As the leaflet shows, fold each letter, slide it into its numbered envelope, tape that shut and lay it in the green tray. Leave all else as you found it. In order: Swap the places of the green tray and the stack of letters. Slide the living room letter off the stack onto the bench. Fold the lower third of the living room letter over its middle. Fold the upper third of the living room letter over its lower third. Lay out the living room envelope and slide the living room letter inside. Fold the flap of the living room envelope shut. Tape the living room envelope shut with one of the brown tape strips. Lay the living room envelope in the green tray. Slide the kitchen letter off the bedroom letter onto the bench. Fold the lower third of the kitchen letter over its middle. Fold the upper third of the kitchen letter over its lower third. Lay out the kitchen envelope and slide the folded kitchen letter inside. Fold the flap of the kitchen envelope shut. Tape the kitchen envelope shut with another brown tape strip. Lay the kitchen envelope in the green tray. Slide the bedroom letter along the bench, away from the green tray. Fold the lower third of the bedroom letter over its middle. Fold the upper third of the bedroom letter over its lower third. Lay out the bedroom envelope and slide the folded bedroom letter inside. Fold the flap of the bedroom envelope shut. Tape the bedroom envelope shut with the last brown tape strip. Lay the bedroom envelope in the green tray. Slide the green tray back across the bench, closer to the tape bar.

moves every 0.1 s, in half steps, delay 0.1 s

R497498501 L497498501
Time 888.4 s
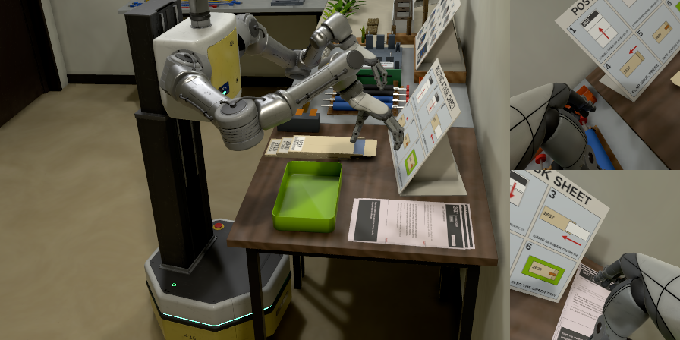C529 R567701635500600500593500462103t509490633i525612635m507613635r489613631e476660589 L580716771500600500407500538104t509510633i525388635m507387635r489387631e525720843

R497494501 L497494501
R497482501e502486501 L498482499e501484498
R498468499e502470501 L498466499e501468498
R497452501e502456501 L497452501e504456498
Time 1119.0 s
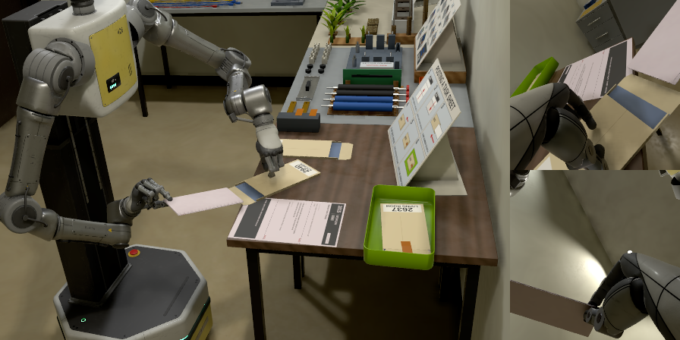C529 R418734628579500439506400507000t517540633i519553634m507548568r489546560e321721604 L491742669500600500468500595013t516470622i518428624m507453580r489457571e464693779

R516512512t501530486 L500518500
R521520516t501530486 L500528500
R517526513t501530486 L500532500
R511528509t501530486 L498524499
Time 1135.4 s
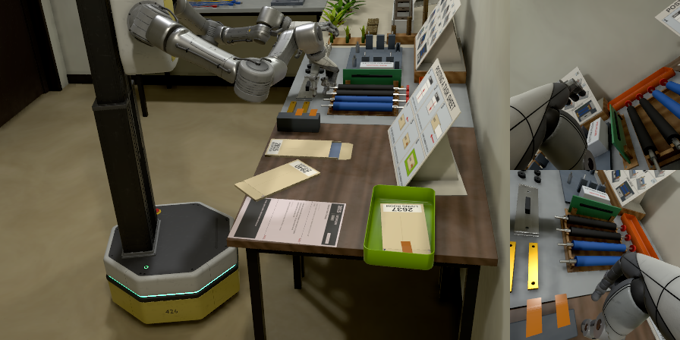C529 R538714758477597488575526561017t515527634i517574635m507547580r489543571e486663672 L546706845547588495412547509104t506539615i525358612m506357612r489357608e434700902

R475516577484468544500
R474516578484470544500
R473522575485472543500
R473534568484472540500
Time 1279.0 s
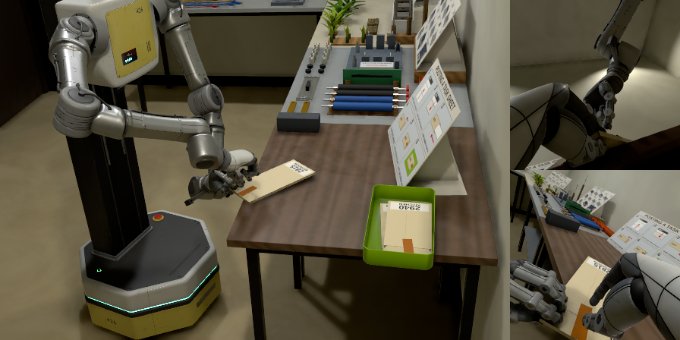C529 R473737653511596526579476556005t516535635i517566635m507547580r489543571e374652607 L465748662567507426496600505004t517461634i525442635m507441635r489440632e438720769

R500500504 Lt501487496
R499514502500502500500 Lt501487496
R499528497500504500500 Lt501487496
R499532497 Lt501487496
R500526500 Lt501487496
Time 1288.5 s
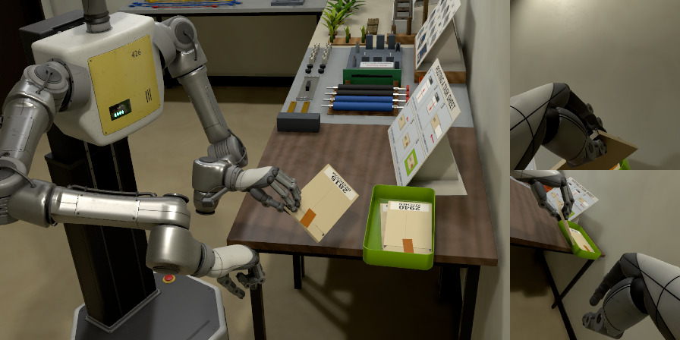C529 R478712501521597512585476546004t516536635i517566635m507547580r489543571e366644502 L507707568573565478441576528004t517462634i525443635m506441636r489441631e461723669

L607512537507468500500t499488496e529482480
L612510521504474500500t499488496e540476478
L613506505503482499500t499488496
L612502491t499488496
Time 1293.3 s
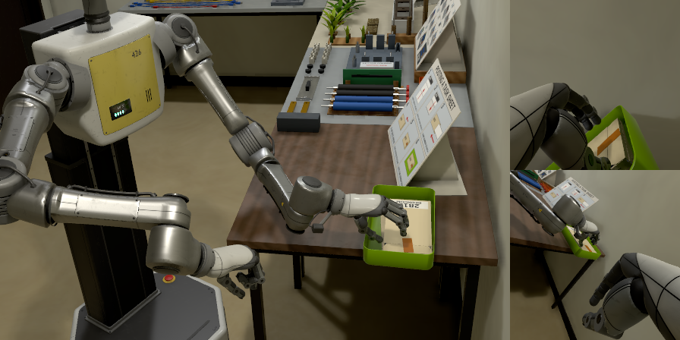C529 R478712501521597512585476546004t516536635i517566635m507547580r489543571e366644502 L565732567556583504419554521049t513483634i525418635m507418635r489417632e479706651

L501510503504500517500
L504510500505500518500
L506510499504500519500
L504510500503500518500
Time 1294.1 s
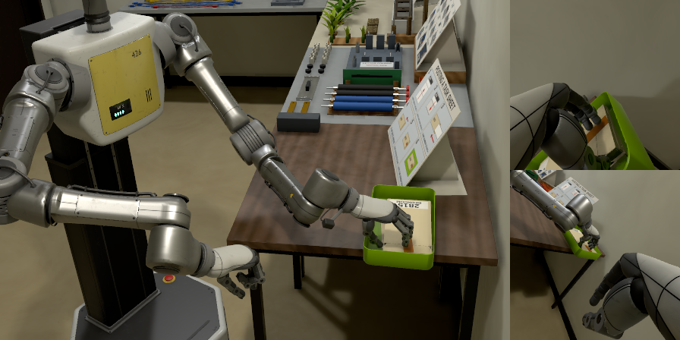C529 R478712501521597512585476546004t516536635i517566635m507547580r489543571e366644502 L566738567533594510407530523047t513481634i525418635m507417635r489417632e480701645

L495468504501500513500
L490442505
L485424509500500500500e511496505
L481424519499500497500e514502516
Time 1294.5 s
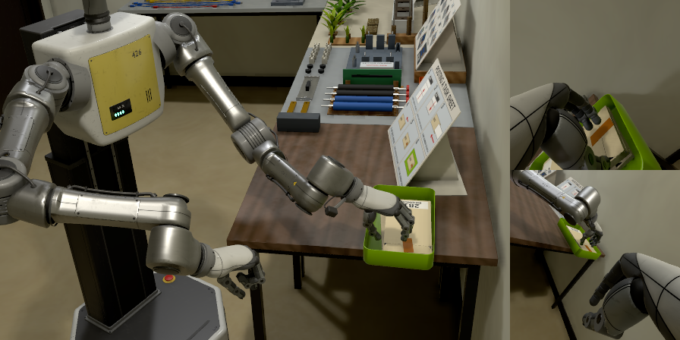C529 R478712501521597512585476546004t516536635i517566635m507547580r489543571e366644502 L565733567525596511406522524047t513481634i525418635m507417635r489417632e482699643

L478442545498502496500e519518548
L475468569498504496500e525530580
L474496585498504496500e527536603
L476514587496504495500e511538602
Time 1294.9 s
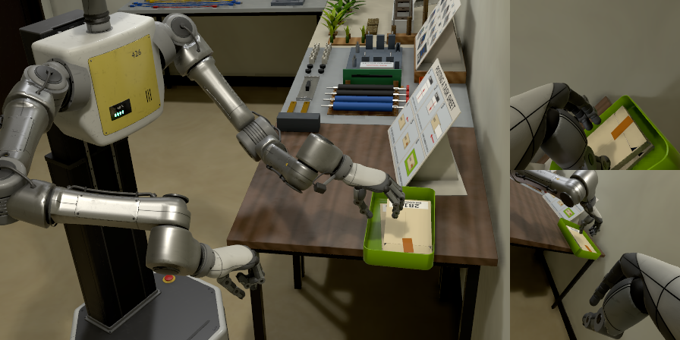C529 R478712501521597512585476546004t516536635i517566635m507547580r489543571e366644502 L560721577529595509407526526047t513481634i525418635m507417635r489417632e485703654

L479520581498504496500
L483516565497504498500
L491508537498502499500
hold
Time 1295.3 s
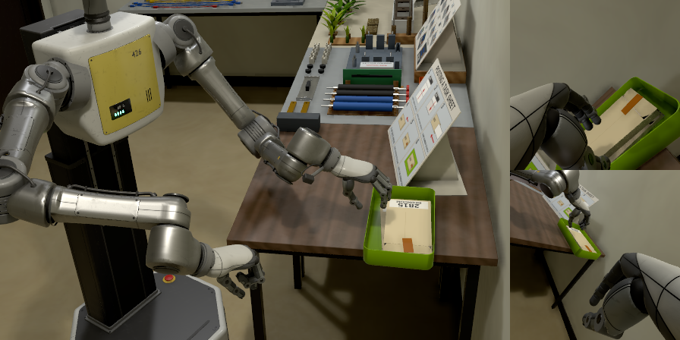C529 R478712501521597512585476546004t516536635i517566635m507547580r489543571e366644502 L556724591532595505408529528047t513481634i525418635m507417635r489417632e485711672

L499500502
hold
hold
hold
L500498504
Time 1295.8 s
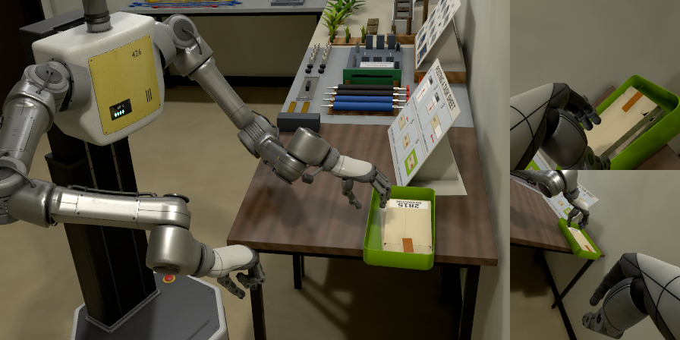C529 R478712501521597512585476546004t516536635i517566635m507547580r489543571e366644502 L556724592532595505408529528047t513481634i525418635m507417635r489417632e485712674

L500498504
L500498504
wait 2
Lt500498500i500502500m500502500r500503500
Lt501495500i500505500m500506500r500507500
Lt501491500i500508500m500509500r500510500
Lt502490500i500510500m500511500r499506500
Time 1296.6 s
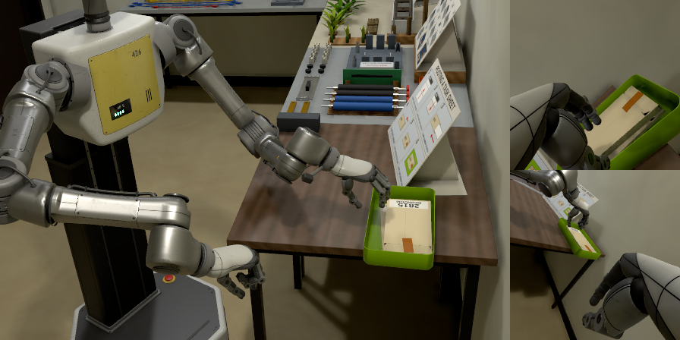C529 R478712501521597512585476546004t516536635i517566635m507547580r489543571e366644502 L556724592532595505408529528043t514479634i525420635m507420635r489420632e485712674

Lt501492500i500504500m500505500r499506500
Lt500498500i500504500m500504500r500504500
Lt500498500
Lt500498499
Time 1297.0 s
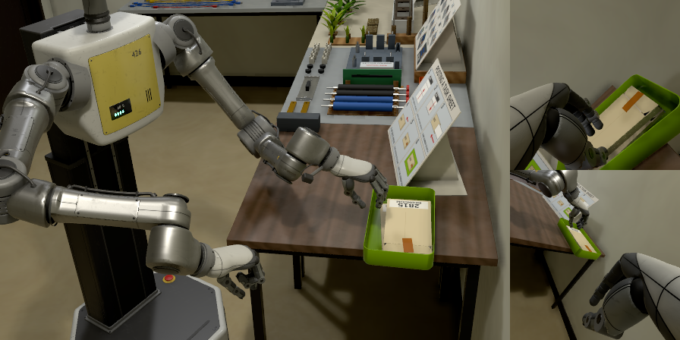C529 R478712501521597512585476546004t516536635i517566635m507547580r489543571e366644502 L556724592532595505408529528025t515470634i525428635m507429635r488428632e485712674

Lt500501500i500499500
Lt500499500i500501500
Lt500494499i499504499m500502499
Lt501486496i499508498m500504498
L498504503t500501500i500500501m500499500
L498518503t499505502m500498501
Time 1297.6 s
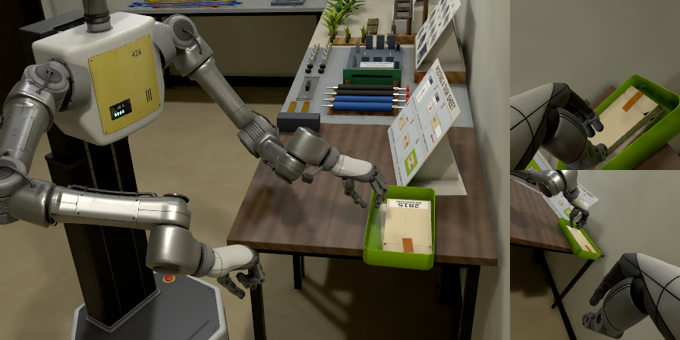C529 R478712501521597512585476546004t516536635i517566635m507547580r489543571e366644502 L556724592532595505408529528018t516466633i525432635m507431635r489430632e485712674

L496532502
L496538502i500499500
L496540502
L498536503
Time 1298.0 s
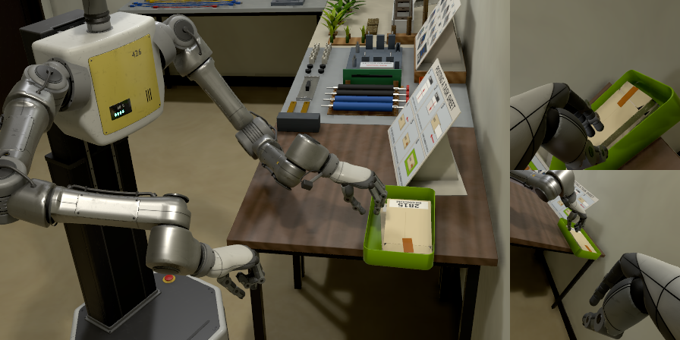C529 R478712501521597512585476546004t516536635i517566635m507547580r489543571e366644502 L556730592532595506408529528021t515468634i525431636m507430635r489430632e483713675

L498532503
L500532504
L499528502
L499516502
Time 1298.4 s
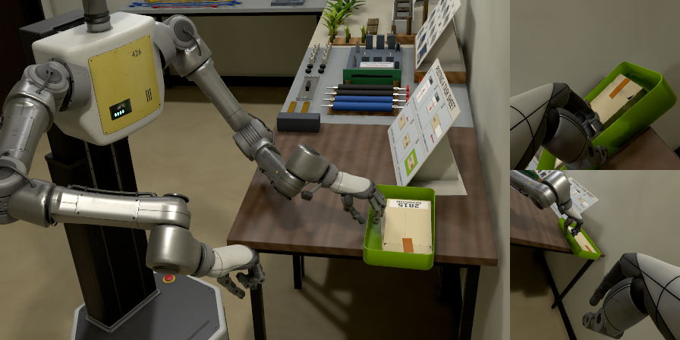C529 R478712501521597512585476546004t516536635i517566635m507547580r489543571e366644502 L555737592532595506408529528021t515468634i525431636m507430635r489430632e480715676

hold
hold
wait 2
Lt501497500i500503500m500503500r500503500
Lt501494500i500505500m500505500r500506500
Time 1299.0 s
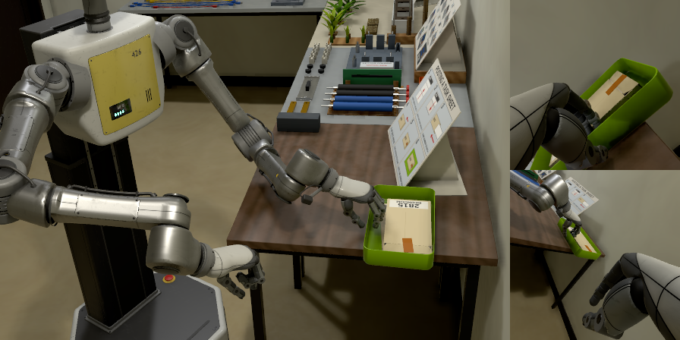C529 R478712501521597512585476546004t516536635i517566635m507547580r489543571e366644502 L555740592532595505408529528021t515468634i525431636m507430635r489430632e480715676

Li500506500m500505500r500506500
Lt501495500i500506500m500505500r500506500
Lt501495500i500506500m500505500r500506500
Li500506500m500505500r500506500
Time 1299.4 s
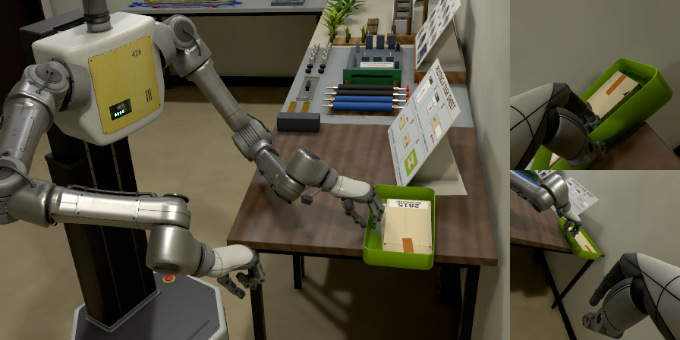C529 R478712501521597512585476546004t516536635i517566635m507547580r489543571e366644502 L555740592532595505408529528008t516462634i525438636m507437635r489437632e480715676

Lt501495500i500506500m500505500r500506499
Lt500500499m500505500r500505499
Lt500495498i499504498m500501499r500502499
Lt501487495i498507496m500502498r500502499
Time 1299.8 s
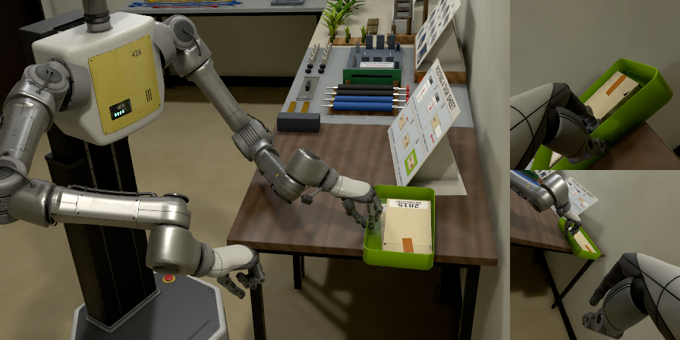C529 R478712501521597512585476546004t516536635i517566635m507547580r489543571e366644502 L555740592532595505408529528001t517460635i525443636m507443636r489442632e480715676

Lt502479493i498509496m499502498r500503499
Lt502479492i498510496m499504498r500503499
Lt502481493
Lt501482493i498511495m500505497r500504498
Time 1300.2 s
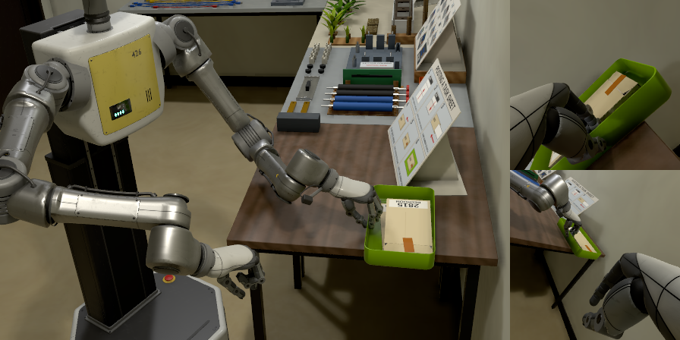C529 R478712501521597512585476546004t516536635i517566635m507547580r489543571e366644502 L555740592532595506408529528000t517457634i525443636m506442635r489442632e480715676

Lt501482493
Lt501482493m500505498
Lt501482493
Lt501482493
L492498505t501482493
L471498508t501482493e493506507
L450496511t501482493e483514513
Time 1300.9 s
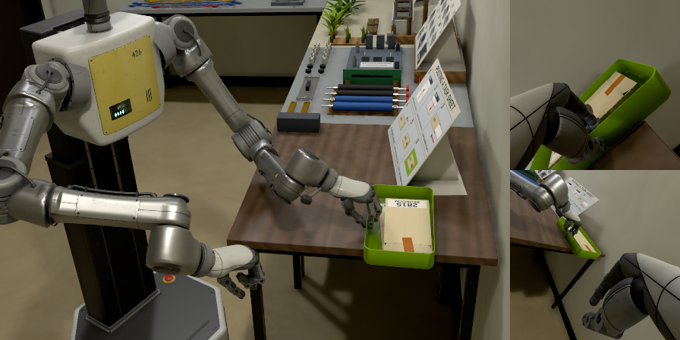C529 R478712501521597512585476546004t516536635i517566635m507547580r489543571e366644502 L555740592532595506408529528000t517457634i525443635m506443635r489442631e480716676

L441496515500498500500t501482493r500503499e475518513
L437498514t501482493
L437498514t501482493
L437498514500498500500t501482493
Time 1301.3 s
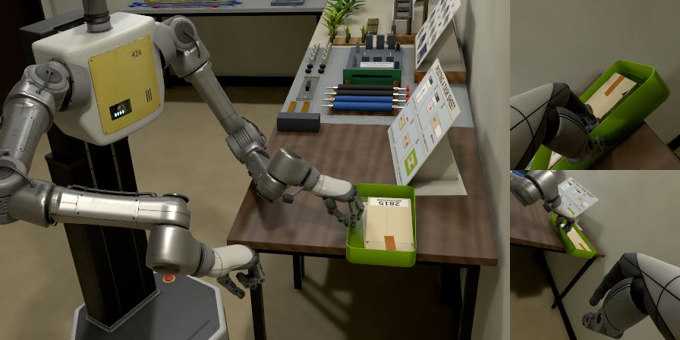C529 R478712501521597512585476546004t516536635i517566635m507547580r489543571e366644502 L542739595532595505408529527000t517457634i525443635m506443635r489442631e475719680

L437498517t500482493
L437498517t500482493
L438498520500498500500t500482493
L439500525t500482493e470514517
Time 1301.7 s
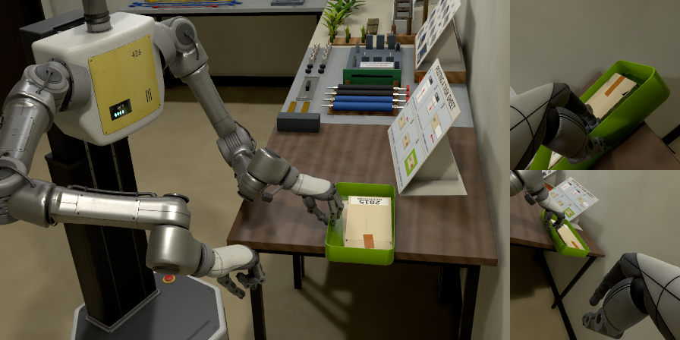C529 R478712501521597512585476546004t516536635i517566635m507547580r489543571e366644502 L529739598532595506408529526000t517457634i525443635m506443635r489442631e467724683

L442500532t500482493e473512523
L448498538502498501500t500482493e471512527
L452498543t500482493e469512530
L456498548500498500500t500482493m500505497e470512536
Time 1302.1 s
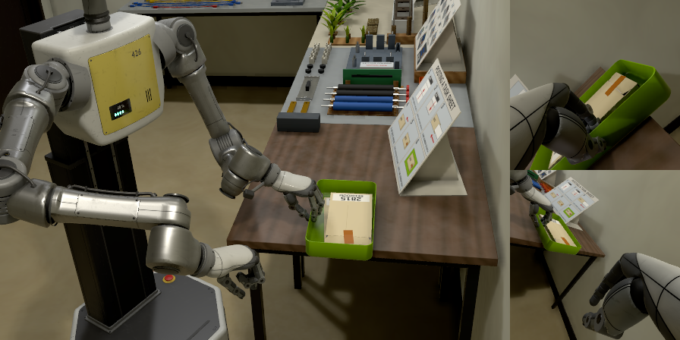C529 R478712501521597512585476546004t516536635i517566635m507547580r489543571e366644502 L517739604532595506408529525000t517457634i525443635m506443635r489442632e460727688

L460500552500498500500t500482493e471510541
L465500556t500482493e472508544
L468498558500498500500t500482493e474506545
L468498558t500482493e475504546
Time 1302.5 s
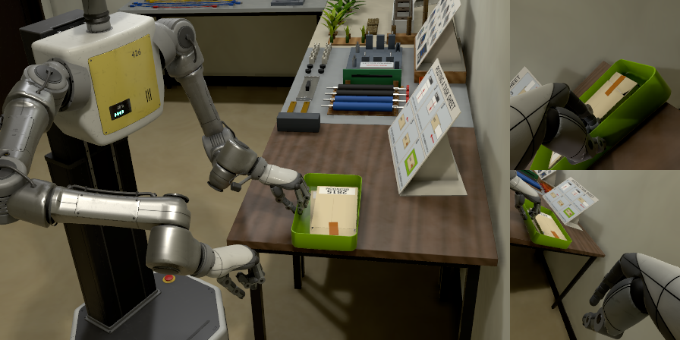C529 R478712501521597512585476546004t516536635i517566635m507547580r489543571e366644502 L510739614532595506408529525000t517457634i525443635m507443634r489442632e453729698

L468498558500496500500t500482493e474502548
L468498558t500482493
L470500554t499482493
L473500549t499482493i498511496
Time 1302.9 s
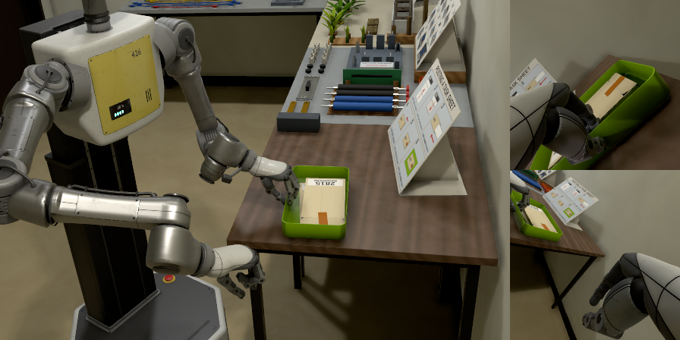C529 R478712501521597512585476546004t516536635i517566635m507547580r489543571e366644502 L503739625532595507407529523000t517457634i525443635m507443634r489442632e447730709

L478500543t499482493
L483500530t499482494r500504498
L492500516t499482493
Lt499482493
